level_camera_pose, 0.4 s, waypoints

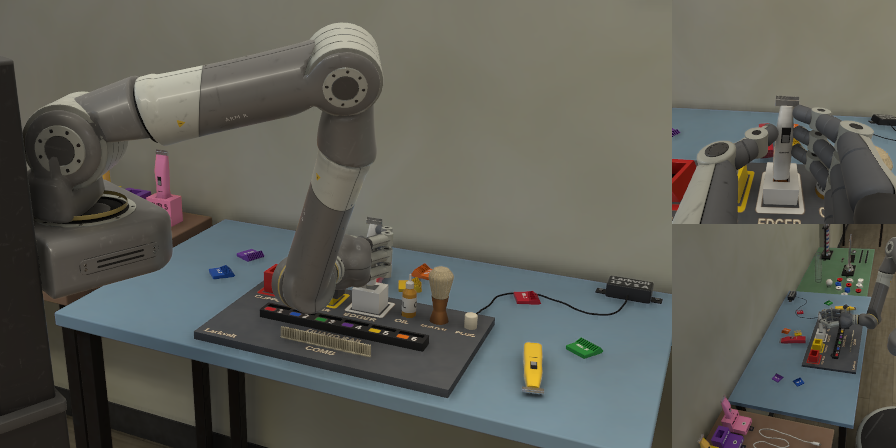R 64 576 1506, 42 9 90, 91 0 -42, 18, tips 0 -20 174, 30 20 177, 0 22 178, -30 22 178. Base. Camera 732, 0 33 94, 100 0 0
R516644627542509590591500458018t500500500i500500500m500500500r500500500 B500500500

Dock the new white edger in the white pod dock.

R516644627545507589589499454004t500515494i500496499m500486495r500491497
